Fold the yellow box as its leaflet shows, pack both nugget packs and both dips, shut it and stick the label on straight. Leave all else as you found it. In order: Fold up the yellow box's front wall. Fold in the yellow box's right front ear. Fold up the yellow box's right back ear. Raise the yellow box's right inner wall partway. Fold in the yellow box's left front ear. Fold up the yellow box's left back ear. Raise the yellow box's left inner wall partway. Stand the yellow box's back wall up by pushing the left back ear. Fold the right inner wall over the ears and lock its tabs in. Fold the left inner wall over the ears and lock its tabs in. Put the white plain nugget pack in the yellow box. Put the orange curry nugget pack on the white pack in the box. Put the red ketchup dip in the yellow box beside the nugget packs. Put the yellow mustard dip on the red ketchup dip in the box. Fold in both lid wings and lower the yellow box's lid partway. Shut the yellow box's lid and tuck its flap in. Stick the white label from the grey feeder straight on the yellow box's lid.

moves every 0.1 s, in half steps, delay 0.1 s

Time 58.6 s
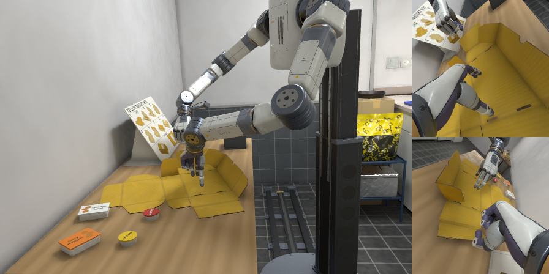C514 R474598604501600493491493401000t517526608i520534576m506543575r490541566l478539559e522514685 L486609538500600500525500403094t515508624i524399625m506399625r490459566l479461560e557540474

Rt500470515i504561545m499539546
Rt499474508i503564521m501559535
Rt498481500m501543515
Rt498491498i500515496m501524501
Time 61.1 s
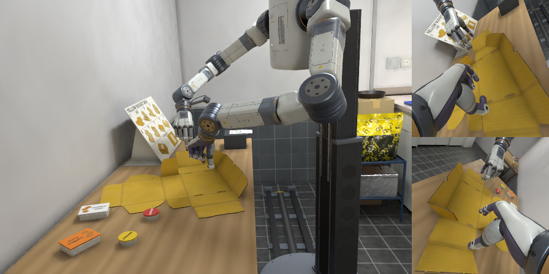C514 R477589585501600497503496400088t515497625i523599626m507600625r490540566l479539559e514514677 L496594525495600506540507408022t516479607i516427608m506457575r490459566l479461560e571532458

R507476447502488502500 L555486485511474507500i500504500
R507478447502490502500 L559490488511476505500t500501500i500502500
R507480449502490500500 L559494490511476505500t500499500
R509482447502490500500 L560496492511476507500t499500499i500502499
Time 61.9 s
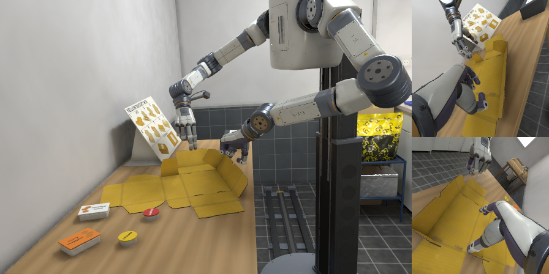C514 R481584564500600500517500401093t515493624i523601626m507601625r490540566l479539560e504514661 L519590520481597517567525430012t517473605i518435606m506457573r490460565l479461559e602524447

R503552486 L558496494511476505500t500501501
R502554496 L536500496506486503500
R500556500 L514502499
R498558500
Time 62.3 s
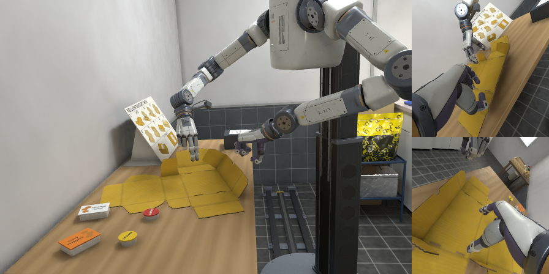C514 R482594561500600500517500402093t515493624i523601626m507601625r490540566l479539560e504519655 L529589519476595520575531441013t517473606i517433607m506457574r490460566l479461559e619521450

R498560500
R498556502
R500554502
R500554502
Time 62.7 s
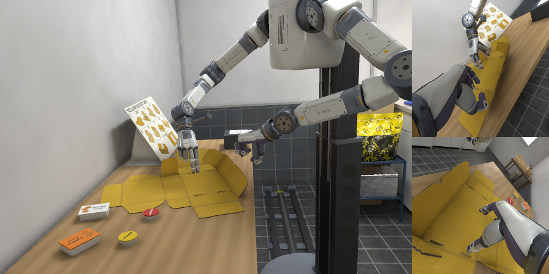C514 R481606561500600500517500402093t515493624i523601626m507601625r490540566l479539560e507525652 L528589519476595520575531441014t517473606i517433607m506457574r490460566l479461559e619521450

R500552500
R500546500
R500536500
R500524504
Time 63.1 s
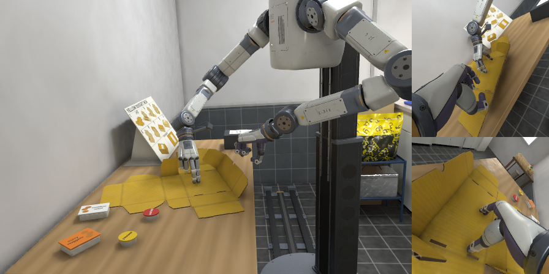C514 R481615561500600499517499402093t515492624i523601626m507599624r490540566l479539560e509530648 L528589519476595520575531441014t517473606i517433607m506457574r490460566l479461559e619521450

Ri501501499m498503502
Rt500501500
Ri501503498
Ri501505498m498504502
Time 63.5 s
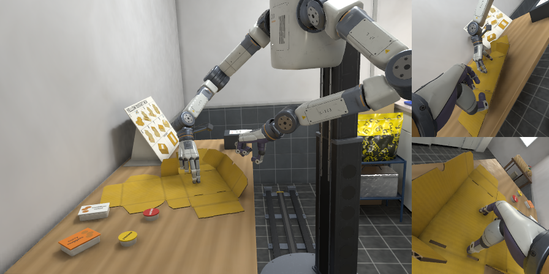C514 R481615561499600498517498402093t515491624i524599626m507599624r490540566l479539560e510531647 L529589519475595519575531441014t517473606i517433607m506457574r490460566l479461559e619521450

Ri501506497m498505502 L496500498
Ri501506497
Rt500502501i501506497m498506502 L494500497
Ri500502499 L491500495
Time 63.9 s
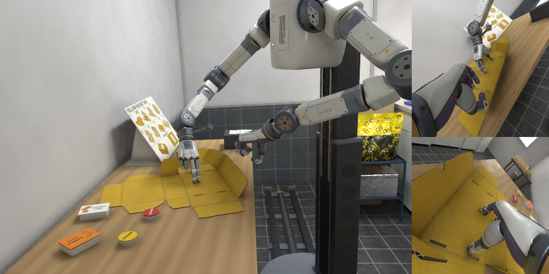C514 R481615561499600497517498402094t515492624i524601626m507599625r490540566l479539560e510531648 L529589519475595519575531441014t517473606i517433607m506457574r490460566l479461559e619521450

Ri500500499m497507502
Rt500502500m497507501
Ri500502499
Rm497508501
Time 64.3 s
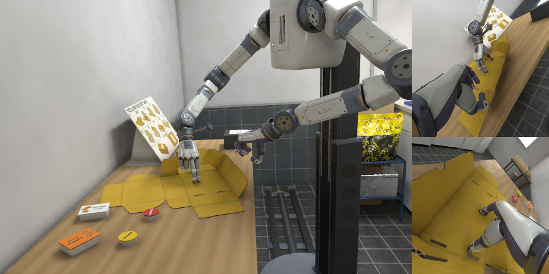C514 R481615561499600497518497402091t515492624i524598627m507599626r490540566l479539560e510531648 L528589519475595519575531441014t517473606i517433607m506457574r490460566l479461559e619521450

Ri500507498 Li503506502
Rt500502501i500508497m497508501 Li503509495
Ri500503498m497509500 Li503510495
Ri500499500 Li502509494
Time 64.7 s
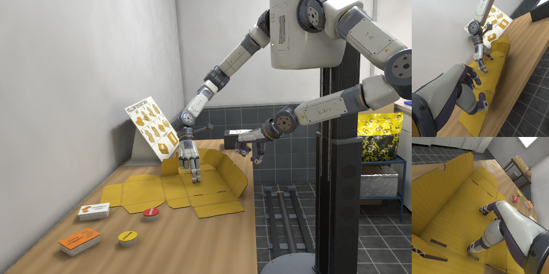C514 R481615561499600497518497402093t515493624i524602625m507600626r490540566l479539560e510531648 L528589519475595519575531441010t517473606i520440605m506457575r490460566l479461559e619521450

Li501508494
Ri500505498m498505500 Li500508493
Rt500506501i500503499m500497500r500500499l500500499 Li500507493
Rt500512502i500499500m500492501r500500497l501500497 Li499507492
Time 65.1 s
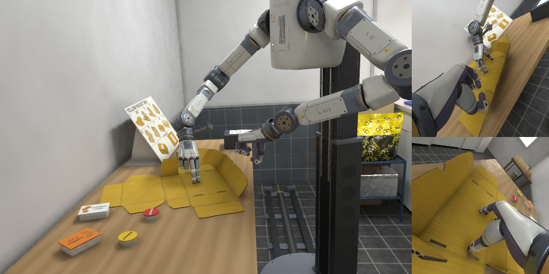C514 R481615561499600498517498402093t515492624i523599626m506603625r490540566l479539560e510531648 L528589519475595519575531441005t517473606i521451597m506457575r490460566l479461559e619521450

Rt500517503i500497501m500490501 Li499506492
Rt500515503m500492502r500500497l501501497 Li499505492
Rt500512502i500501500m500493501r500500497 Li499505492
Rt500509502m500494502r500500497l500500498 Li500504492
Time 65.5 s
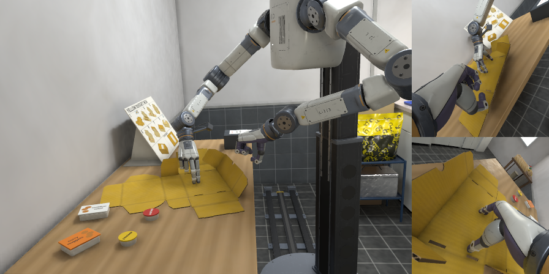C514 R481615560499600498517499402091t515494625i524598627m506602624r490540562l479540556e510530647 L528589519475595520575531441001t517474606i520458587m506457575r490460566l479461559e619521450

Rr500500497l500500498 Li500504492
Rt500508502i500501500r500500497l500500498 Li500503492
Rt500509502i499500500m500494501l500501498 Li500503492
Rt500512502i499498500m500492501r500501498l500501498 L498502500
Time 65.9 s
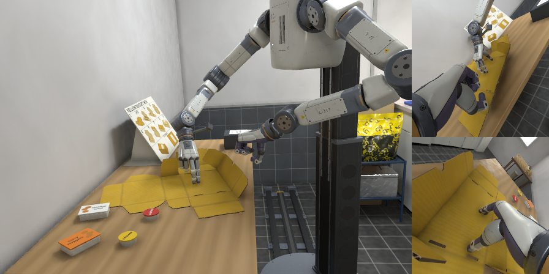C514 R481615560499600498517498402091t515494625i524598627m506602625r490540559l479540553e510530647 L528589519476595520575531441000t517474606i520463576m506457575r490460566l479461559e619521450

Rt500513502
Rt500512502l500501499
Rt500511502i500499501m500493502r499501499l500501499
Rt500508501i500501500m500495501
Rt500505501m500496501r500502499
Rt500504501i500502500r500501501l501500501 L496508498
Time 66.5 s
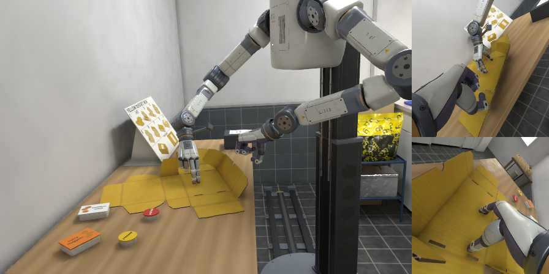C514 R481615560499600498517499402091t515494625i524599626m507602624r490541557l478542551e510530647 L528589519475595520575531441000t517474606i520465572m506457575r490460566l479461559e619521450

R501524506t500503500m500497501r500500502l501499502 L494542501
Rt500502500i500502499r500499503l501499503 L492580501
Rt499504501i500502500 L492600499
Rt500504501r500500502 L488592497
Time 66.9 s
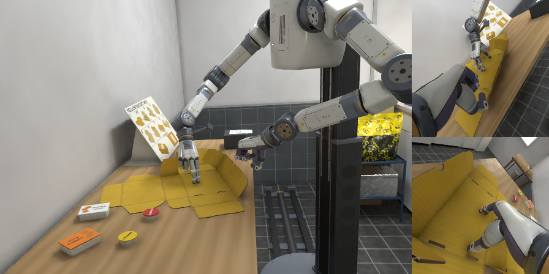C514 R481615560499600499517499401092t516493624i524598627m507602624r490542559l479541553e510530647 L528597519475595520575531441000t517474606i520465572m506457575r490460566l479461559e617524451

Rt499503501l500499501 L473554495500504500500
Rt499502500i500502499m499498501r500500502l500499502 L457512494500510500500
Rt499501500r500499502 L447488491500514500500
Ri500503499m500499501r500499502l500500502 L445486489500514498500
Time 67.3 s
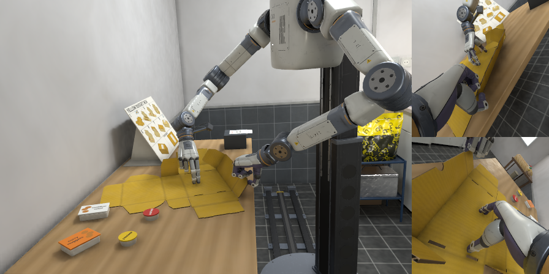C514 R481615560499600499517499401092t515493625i524599626m507602624r490541561l479540555e510530647 L524608519476595521573532439000t517474606i520465572m506457575r490460566l479461559e605527450

R501524508i500502500 L449490495500514498500
Rr500500502 L452494499500514498500
Rt499501500l501500501 L456498502500516500500i499500501
L454500503500516500500
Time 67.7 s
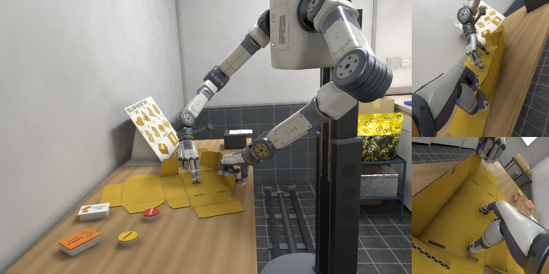C514 R481615560499600499517499401094t515493624i524602626m507601624r490541563l478540557e510530647 L514606518478595523566531432000t518474606i520465571m506457575r490460566l479461559e584518443

L453500513500518500500i499500502
L447500533500526498500
Rl500500501 L449500553500532498500i500500501
L464498568498536498500i502500500
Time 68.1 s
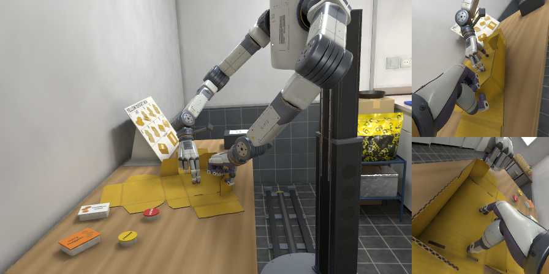C514 R481615560499600499517499401094t515492624i524601626m507601624r490541564l479540558e510530647 L505605520481595526556532424000t517474606i519465573m506457575r490460566l479461559e561509445

Rr500500501 L491496575500536498500i501500499
L517496573500534500500
L537502565500532500500
L550508557500532500500
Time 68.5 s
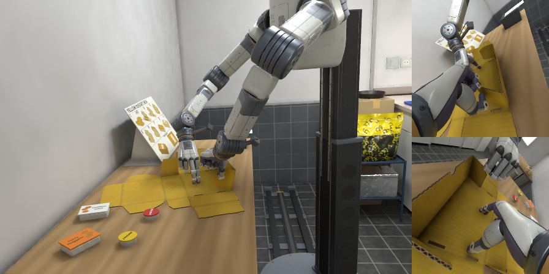C514 R481615560499600499517499401094t516492624i524601626m507601624r490541565l479540559e510530647 L503604535488595529536531412000t517474606i520465572m506457575r490460566l479461559e541503455

L547512544500526498500
L526510524500514498500
L498498500
L471480473
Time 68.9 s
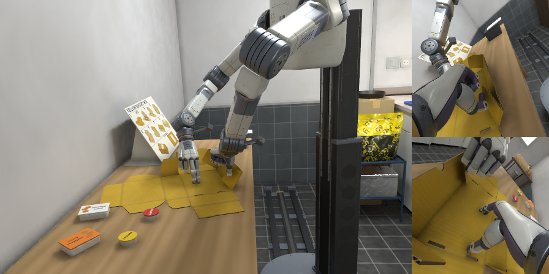C514 R481615560499600499517499401094t516492624i524601626m507601624r490541565l479540559e510530647 L512606544493595530520531407000t517474606i520465572m506457575r490460566l479461559e535503460

L459460456e492448485
L469440447e513442465
L488442455e524448459
L495464472e518468474
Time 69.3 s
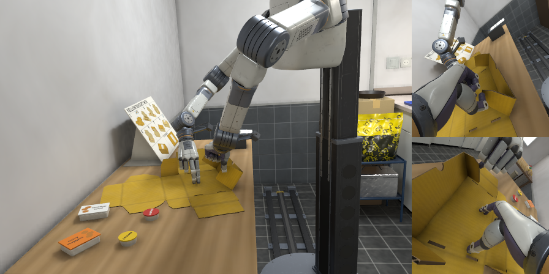C514 R481615560499600499517499401094t516492624i524601626m507601624r490541565l479540559e509531647 L507598536493595530520531407000t517474606i520465572m506457575r490460566l479461559e535495457

Le507492491
L496502500
hold
hold
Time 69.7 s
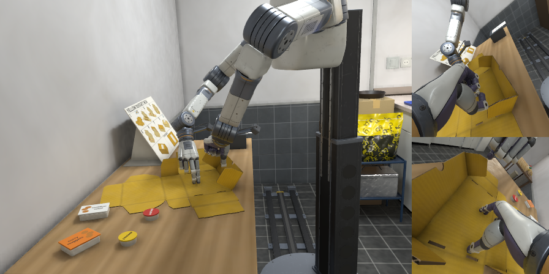C514 R481615560499600499517499401094t515492624i524601626m507601624r490541565l479540559e509531647 L507593533494595530520531407000t517474606i520465572m506457575r490460566l479461559e538491453

hold
hold
L535506513498486498500
L573506523494472497500
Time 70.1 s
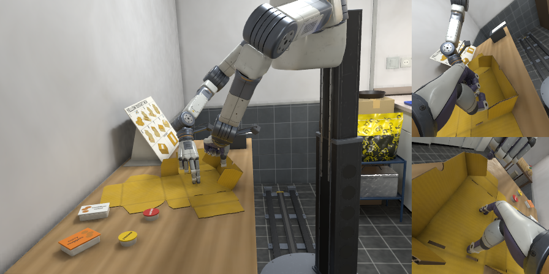C514 R481615560499600499517499401094t515492624i524601626m507601624r490541565l479540559e509531647 L507593533494595530520531407000t517474606i520465572m506457575r490460566l479461559e538491453

L587504524492468497500
L576502519492472499500
L556520513494472499500
L527556505492468497500e605596510
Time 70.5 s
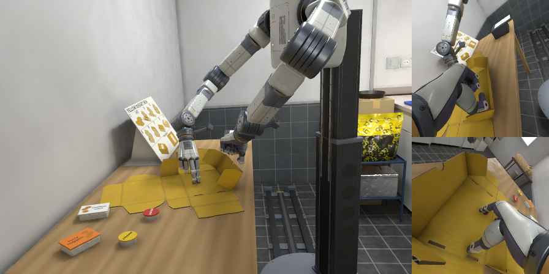C514 R481615560499600499517499401094t515492624i524601626m507601624r490541565l479540559e510531647 L522594538490597524538526411000t517474606i520465572m506457575r490460566l479461559e560505444

L494574497494470497500e565580526
L461548492e510540521
L441512488500494498500e469500509
L430492487
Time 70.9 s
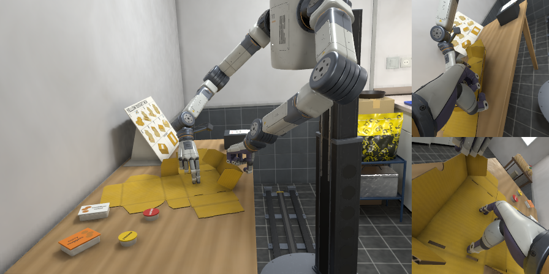C514 R481615560499600499517499401094t515492624i524601626m507601624r490541565l479540559e510530647 L524605537488598518554521419000t517474606i520465572m506457575r490460566l479461559e574520447

L445490489
L487490491
L519476490
L526446479
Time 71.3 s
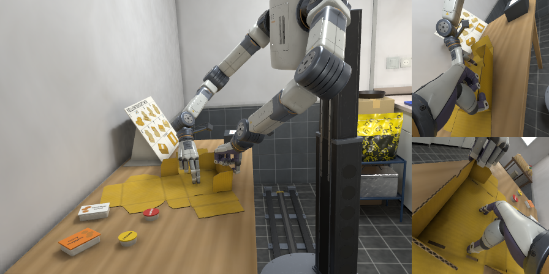C514 R481615560499600499517499401094t516492624i524601626m507601624r490541565l479540559e510530647 L515603535488598518555521419000t517474606i520465572m506457575r490460566l479461559e567516447

L500432464498500500500
L459458448491498495500
L425490435487496491500
L409506431485494491500
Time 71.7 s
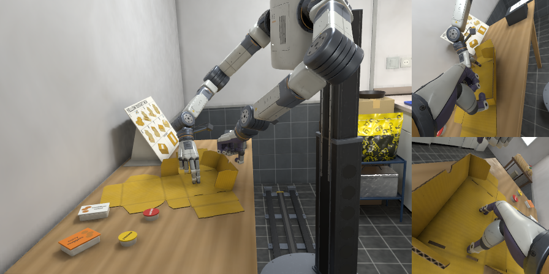C514 R481615560499600499517499401094t515492624i524601626m507601624r490541565l479540559e510531647 L516592528489598515556519419000t517474606i520465572m506457575r490460566l479461559e568505441

L409516433485494491500
L411530436485494491500
L410542443483494492500
L411554449483494492500
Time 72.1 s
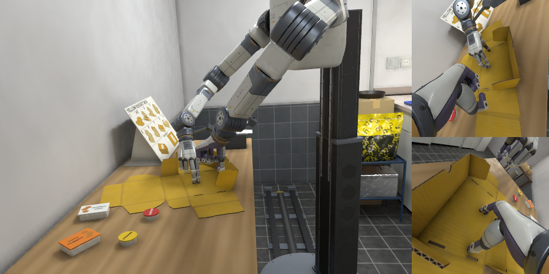C514 R481615560499600499517499401094t516492624i524601626m507601624r490541565l479540559e510531647 L498595514494600505560507420000t517474606i520465572m506457575r490460566l479461559e549491445

L417554454485494491500e400478586
L430546463487494493500e432500569
L443538471489496495500e462522546
L453540474491496495500e481532532
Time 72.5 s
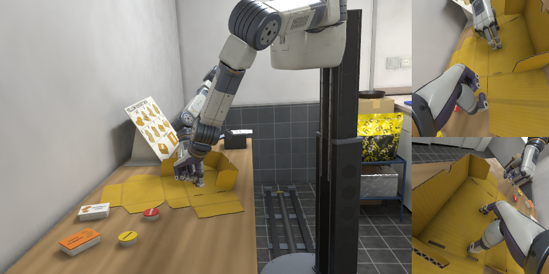C514 R481615560499600499517499401094t516492624i524601626m507601624r490541565l479540559e509530647 L482605504500600494563496422000t517474606i520465572m506457575r490460566l479461559e529486461

L460548480494496497500
L469558489
L480560498
L488552503
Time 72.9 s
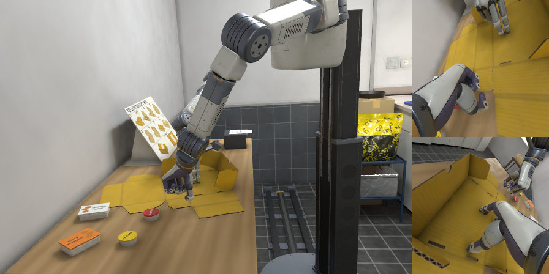C514 R481615560499600499517499401094t515492624i524601626m507601624r490541565l479540559e510531647 L474614499502599490564491424000t517474606i520465572m506457575r490460566l479461559e526495468

L495534511
L495516515
L494506517
L493506515
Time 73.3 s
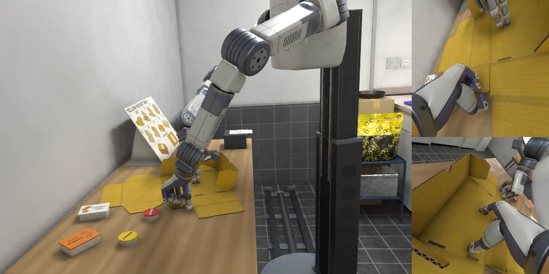C514 R481615560499600499517499401094t515492624i524601626m507601624r490541565l479540559e510531647 L473621501502599490564491424000t517474606i520465572m506457575r490460566l479461559e525502472

L495506515
hold
L495506511
hold
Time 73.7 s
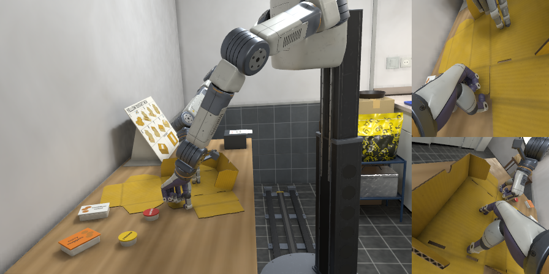C514 R481615560499600499517499401094t515492624i524601626m507601624r490541565l479540559e510531647 L473620501502599489564491424000t516475607i520465572m506457575r490460566l479461559e525501472

hold
L495500511516502502500
L495490509533502505500
L496486502539500506500e552542457
L496482502539500508500
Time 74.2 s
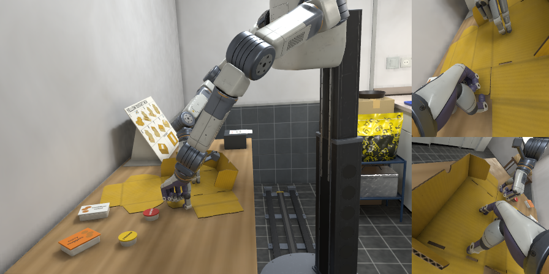C514 R481615560499600498517499401094t516491624i524601626m507601624r490541565l479540559e510531647 L472619502500600503564503423000t515476608i520465572m506457575r490460566l479461559e528504469

L497476506531500507500
L495472511520500504500
L494468519
L492466525500500500500
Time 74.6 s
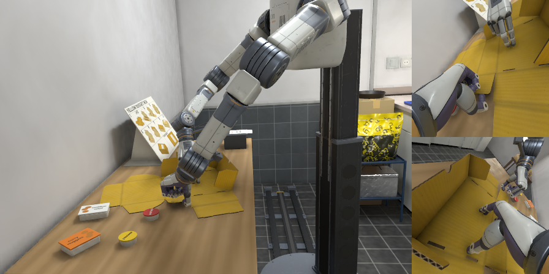C514 R481615560499600498517499401095t516491624i524601626m507600624r490541565l479540559e510531647 L472614503495598520563519425000t515475607i520465572m506457575r490460566l479461559e536509463

L491464531494500499500
L489466533492500497500
L488468541492500497500
L487474548492500497500
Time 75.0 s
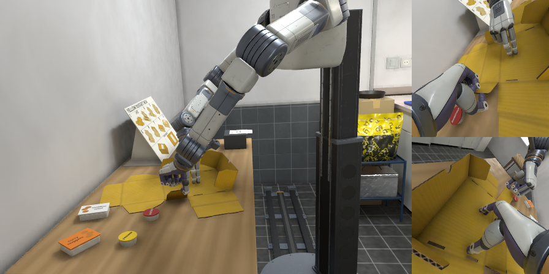C514 R481615560499600498517499401095t515491624i524601626m507600624r490541565l479540559e510531647 L471607508496599516564515424000t516474606i520465572m506457575r490460566l479461559e534502461

L487484556490500497500
L486496560490500497500
L484508562
L484520560496500500500
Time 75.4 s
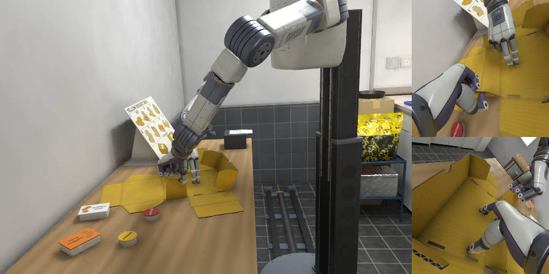C514 R481615560499600498517499401095t515491624i524601626m507600624r490541565l479540559e510531647 L469604519498599510564509423000t517474606i520465572m506457575r490460566l479461559e527496466

L486536560
L486546560
L487556548
L489556533
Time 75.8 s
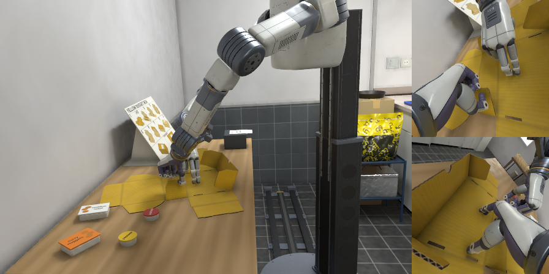C514 R481615560499600498517499401095t515491624i524601626m507600624r490541565l479540559e510530647 L466611532498600509564508423000t517474606i520465572m506457575r490460566l479461559e523501476

L494540517
L496510502
L499470486
L501436472
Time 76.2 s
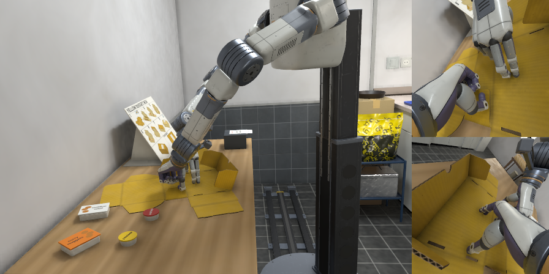C514 R481615560499600498517499401095t516491624i524601626m507600624r490541565l479540559e510530647 L466616534498600509564508423000t517474606i520465572m506457575r490460566l479461559e523508481

L504414459
L506412459
L501444474500500498500
L499482490
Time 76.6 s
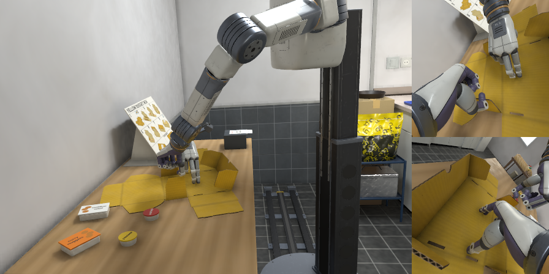C514 R481615560499600498517499401095t516491624i524601626m507600624r490541565l479540559e510530647 L467599527497600509564509424000t517474606i520465572m506457575r490460566l479461559e523493471

hold
hold
L496502498
hold
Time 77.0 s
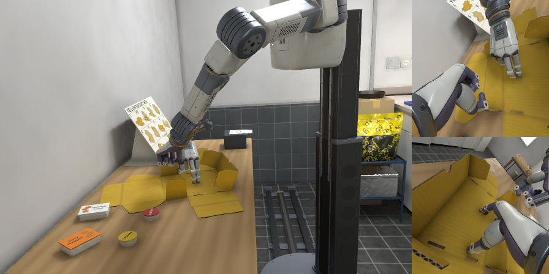C514 R481615560499600498517499401095t516491624i524601626m507600624r490541565l479540559e510530647 L467598527498600509564508423000t517474606i520465572m506457575r490460566l479461559e523490470

L498502498
L516498476498502498500
L543490444494506499500
L562488419490510497500
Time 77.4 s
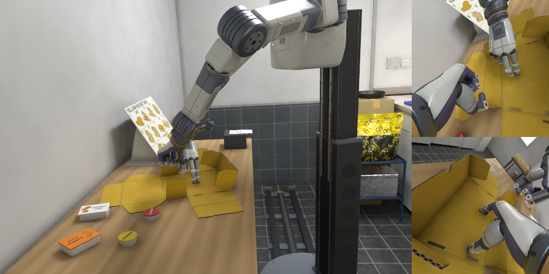C514 R481615560499600498517498401095t516491624i524601626m507601624r490541565l479540559e510530647 L470597524498600507563507423000t517474606i520465572m506457575r490460566l479461559e524489469

L568494415490510497500
L562506415490510497500
L560522414490510497500
L556536414489510495500
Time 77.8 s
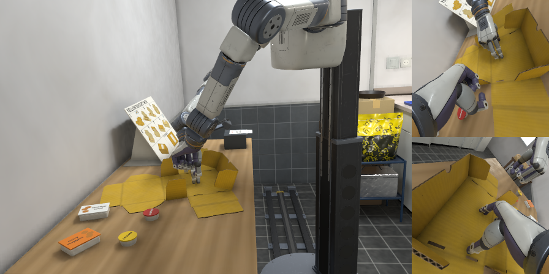C514 R481615560499600498517498401095t515491624i524601626m507600624r490541565l479540559e510531647 L484596506500600500557500418000t517474606i520465572m506457575r490460566l479461559e532482457

L552546414489510495500
L550552415490510497500
L550554417490510497500
L534560438492508499500
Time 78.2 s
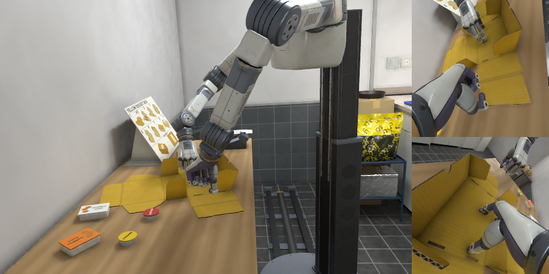C514 R481615560499600498517499401095t516491624i524601626m507600624r490541565l479540559e510530647 L496605488501600492551493415000t517474606i520465572m506457575r490460566l479461559e539484451

L513570471
L499570494
L494558505
L495534509
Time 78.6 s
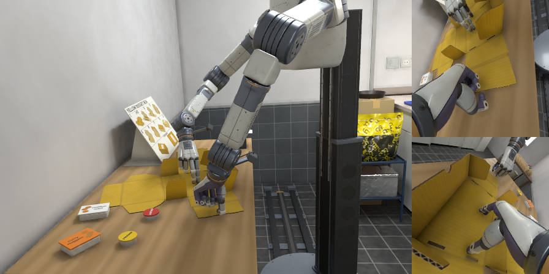C514 R481615560499600498517498401095t516491624i524601626m507600624r490541565l479540559e510531647 L500618482502599490549490413000t517474606i520465572m506457575r490460566l479461559e543495451

L495516515
L494506517
L495506515
L495506509
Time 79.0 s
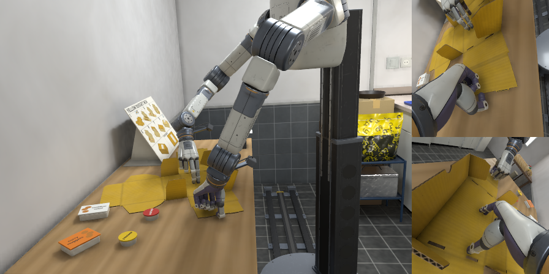C514 R481615560499600498517499401095t515491624i524601626m507601624r490541565l479540559e510530647 L499621485501599489549490414000t517474606i520465572m506457575r490460566l479461559e542499453

L497506508502500498500
hold
hold
Le506508497
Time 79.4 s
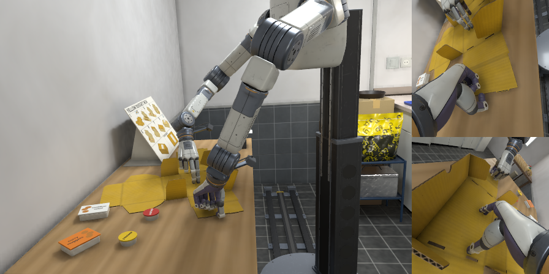C514 R481615560499600498517498401095t515491624i524601626m507600624r490541565l479540559e510531647 L499621485502599489549490414000t516474606i520465572m506457575r490460566l479461559e541498453

Le515514492
hold
Le519516492
Le521518492
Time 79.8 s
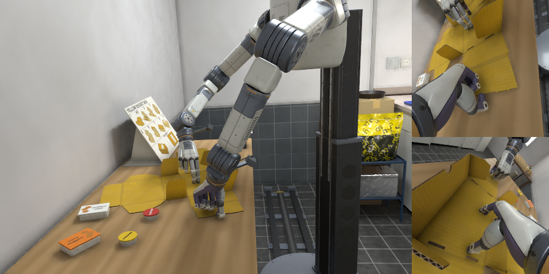C514 R481615560499600498517498401095t515491624i524601626m507600624r490541565l479540559e510531647 L499621485502599489549490414000t516475606i520465572m506457575r490460566l479461559e543500452

Le521518492
Le520518494
Le522520494
Le522520494
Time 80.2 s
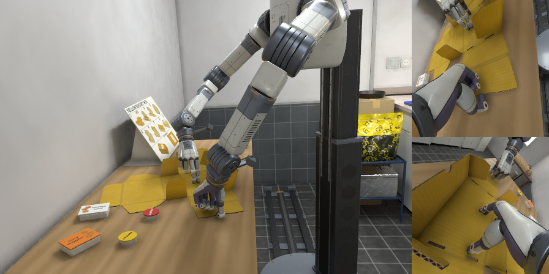C514 R481615560499600498517499401095t515491624i524601626m507600624r490541565l479540559e510531647 L499621485502599489549490413000t516475606i520465572m506457575r490460566l479461559e547502450

Le522522494
Le524524496
Le526526495
Le526528497
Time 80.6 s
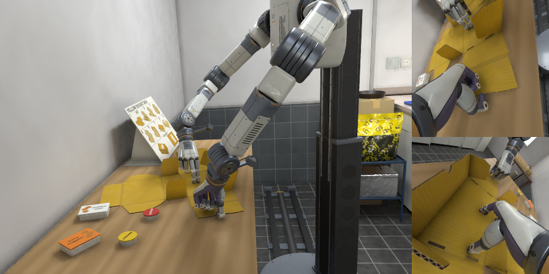C514 R481615560499600498517499401095t515491624i524601626m507601624r490541565l479540559e510531647 L499621485502599489549490414000t516475606i520465572m506457575r490460566l479461559e552506448

Le528528497
Le530530499
Le530532501
Le530532503
